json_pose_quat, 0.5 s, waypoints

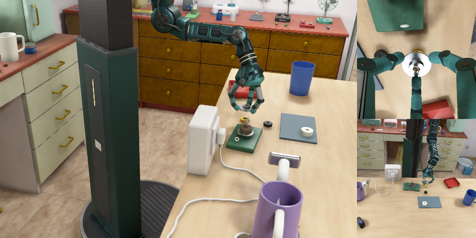R 243 -331 64, 0 -1 -100, 6 100 -1, 47, tips 0 -32 152, 28 16 152, -28 16 152. Base. Camera -716 -1134 638, 56 69 -46, 78 -62 2
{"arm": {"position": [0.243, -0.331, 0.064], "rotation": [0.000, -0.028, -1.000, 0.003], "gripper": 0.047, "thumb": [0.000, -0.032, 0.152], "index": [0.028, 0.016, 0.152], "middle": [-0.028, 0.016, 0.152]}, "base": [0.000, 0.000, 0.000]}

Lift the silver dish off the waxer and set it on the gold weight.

{"arm": {"position": [0.250, -0.324, 0.040], "rotation": [-0.002, -0.028, -1.000, 0.002], "gripper": 0.033, "thumb": [0.000, -0.027, 0.151], "index": [0.021, 0.012, 0.150], "middle": [-0.021, 0.013, 0.150]}}
